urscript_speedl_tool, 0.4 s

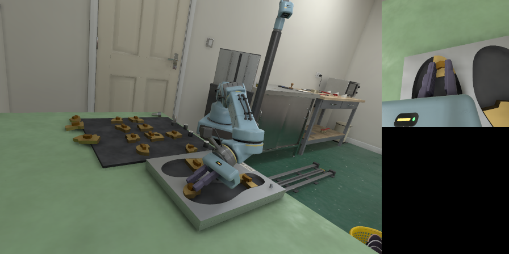R 55 288 468, -71 50 -50, -56 1 83, 17. Camera 336, 5 31 95, 99 -17 0

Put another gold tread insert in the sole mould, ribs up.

speedl(in_tool([-0.009, 0.000, 0.006, 0.00, -0.01, -0.01]), a=5)
rq_move(255)
